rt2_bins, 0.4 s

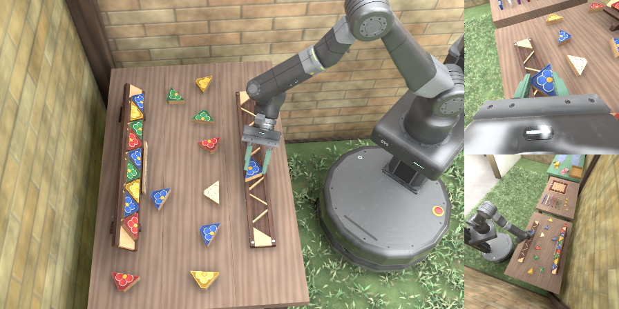R 580 -289 84, 71 40 -58, 49 -87 0, 43. Base. Camera 1147 149 1264, -39 -37 -84, -68 73 0

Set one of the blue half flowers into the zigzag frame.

0 168 174 118 128 127 175 179 128 128 128
